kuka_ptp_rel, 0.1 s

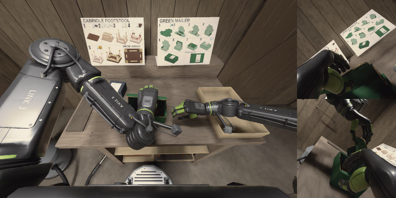R joints 94 72 -123 114 -4 35 68, 371 -151 962, 9 57 -82, 12 81 58, 30, tips 15 25 125, 24 69 125, 6 69 126, -10 40 66, -21 39 60. L joints 105 6 -116 136 17 -110 125, 412 -24 1063, 67 -9 -74, -73 11 -67, 30, tips 15 -25 124, 21 -70 125, 4 -70 125, -12 -70 122, -27 -72 110. Torso joints 443. Base. Head 0 49. Camera 101 -2 1410, 66 0 -75, 0 -100 0

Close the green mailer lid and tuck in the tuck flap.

R: GRIP(30.1)
L: GRIP(24.2)
L: SET_thumb({thumb_x 0.2, thumb_y -4.3, thumb_z 0.0})
L: SET_index({index_x 0.0, index_y 4.1, index_z 0.0})
L: SET_middle({middle_x 0.0, middle_y 4.0, middle_z 0.0})
L: SET_ring({ring_x 0.0, ring_y 4.0, ring_z 0.0})
L: SET_little({little_x -0.1, little_y 3.9, little_z 0.0})
